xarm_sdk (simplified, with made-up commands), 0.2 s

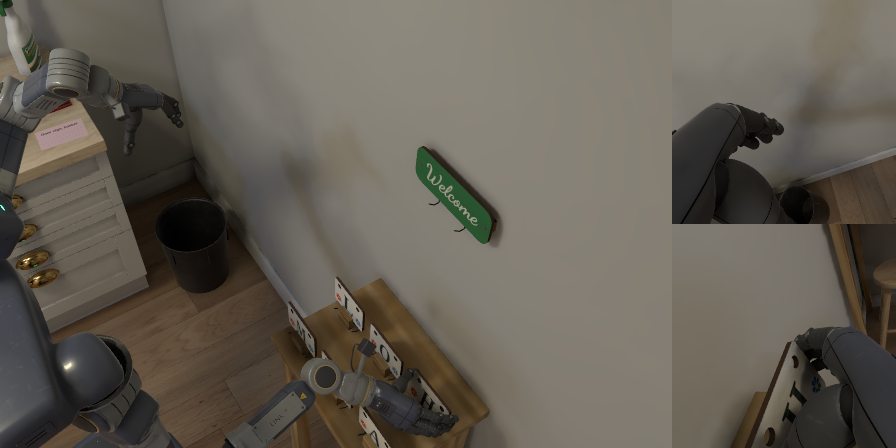R 581 -497 86, 85 -17 -49, -20 -98 0, 96, tips 15 -12 122, 21 111 120, 4 109 123, -13 109 121, -28 105 102. L 454 158 425, 0 0 -100, -100 0 0, 96, tips 15 12 123, 21 -106 124, 4 -106 125, -13 -107 122, -28 -104 102. Base. Camera -23 -852 1428, 44 46 -77, 72 -70 0
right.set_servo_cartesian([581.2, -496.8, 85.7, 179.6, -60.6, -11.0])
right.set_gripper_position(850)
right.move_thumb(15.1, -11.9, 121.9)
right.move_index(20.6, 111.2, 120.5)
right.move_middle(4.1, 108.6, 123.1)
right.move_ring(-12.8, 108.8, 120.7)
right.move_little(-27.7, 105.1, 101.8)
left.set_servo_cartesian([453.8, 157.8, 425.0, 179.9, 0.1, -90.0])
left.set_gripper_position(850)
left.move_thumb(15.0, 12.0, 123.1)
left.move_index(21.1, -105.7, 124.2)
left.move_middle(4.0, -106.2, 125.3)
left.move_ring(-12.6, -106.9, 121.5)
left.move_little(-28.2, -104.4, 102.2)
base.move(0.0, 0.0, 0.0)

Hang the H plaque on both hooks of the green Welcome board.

right.set_servo_cartesian([581.5, -496.4, 86.9, 179.6, -60.6, -10.8])
right.set_gripper_position(813)
right.move_thumb(13.9, -2.7, 123.8)
right.move_index(20.7, 100.7, 124.0)
right.move_middle(4.1, 107.3, 123.3)
right.move_ring(-11.8, 104.8, 121.7)
right.move_little(-28.2, 105.9, 101.3)
left.set_servo_cartesian([453.9, 157.9, 424.9, 179.9, 0.0, -90.0])
base.move(0.1, 0.0, 0.0)
